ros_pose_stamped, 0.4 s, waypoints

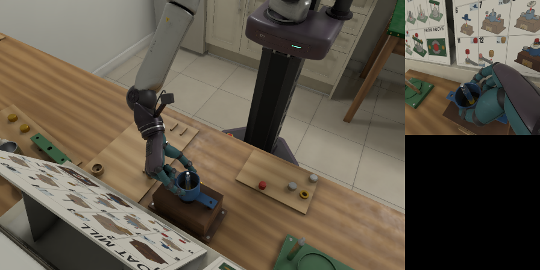R 693 21 140, -14 77 -62, 99 16 -1, 33, tips 18 14 124, 18 80 126, 6 45 63, -10 43 56, -22 41 51. Base. Camera 1005 242 730, -58 -33 -74, -52 85 3
pose: {position: {x: 0.6935, y: 0.0212, z: 0.1397}, orientation: {x: -0.584, y: -0.685, z: -0.278, w: 0.337}}
gripper: {position: 0.0333}
thumb: {thumb_x: 0.0177, thumb_y: 0.0141, thumb_z: 0.1244}
index: {index_x: 0.0184, index_y: 0.0795, index_z: 0.1256}
middle: {middle_x: 0.0062, middle_y: 0.0453, middle_z: 0.0629}
ring: {ring_x: -0.0099, ring_y: 0.0429, ring_z: 0.0556}
little: {little_x: -0.0217, little_y: 0.0413, little_z: 0.0510}
base: {forward: 0.0000, left: 0.0000, turn_left: 0.000}

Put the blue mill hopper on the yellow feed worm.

pose: {position: {x: 0.6939, y: 0.0196, z: 0.1288}, orientation: {x: -0.585, y: -0.686, z: -0.276, w: 0.333}}
gripper: {position: 0.0182}
thumb: {thumb_x: 0.0220, thumb_y: 0.0543, thumb_z: 0.1123}
index: {index_x: 0.0200, index_y: 0.0396, index_z: 0.1123}
middle: {middle_x: 0.0062, middle_y: 0.0446, middle_z: 0.0625}
ring: {ring_x: -0.0100, ring_y: 0.0432, ring_z: 0.0552}
little: {little_x: -0.0210, little_y: 0.0404, little_z: 0.0518}
base: {forward: 0.0001, left: 0.0000, turn_left: 0.000}
